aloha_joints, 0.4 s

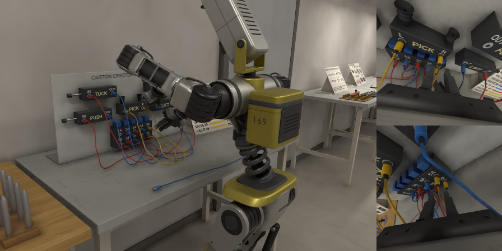R joints 89 35 -110 101 31 -37 113, 575 -64 106, 70 37 -61, 2 -86 -50, 24. L joints 113 12 -118 91 -118 49 -77, 589 -17 218, 72 -19 -67, -2 -97 25, 24. Torso joints 444. Base. Camera -539 887 526, 67 -69 -27, -72 -70 2
[1.981, 0.212, -2.062, 1.591, -2.055, 0.859, -1.352, 0.22, 1.554, 0.619, -1.928, 1.757, 0.541, -0.650, 1.972, 0.21, 0.444, 0.000, 0.000, 0.000]

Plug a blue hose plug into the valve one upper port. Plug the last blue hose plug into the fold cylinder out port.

[2.110, 0.298, -2.017, 1.909, -2.067, 1.003, -1.186, 0.22, 1.558, 0.795, -1.920, 2.173, 0.404, -0.886, 2.093, 0.25, 0.442, 0.000, 0.000, 0.000]
